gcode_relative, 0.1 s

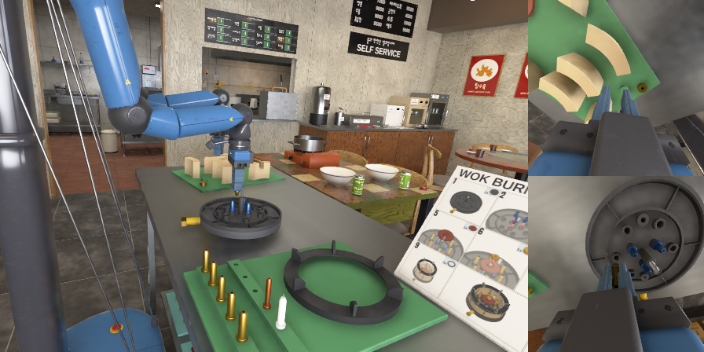R 459 -128 924, 0 0 -100, -15 -99 0, 13. L 515 221 962, 0 0 -100, -64 -77 0, 23. Base. Camera 92 -998 1226, 45 85 -27, 89 -45 7

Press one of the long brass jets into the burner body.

T1 G91 G1 X0.0 Y0.0 Z0.0 A0.0 B0.0 C0.0 S0.3
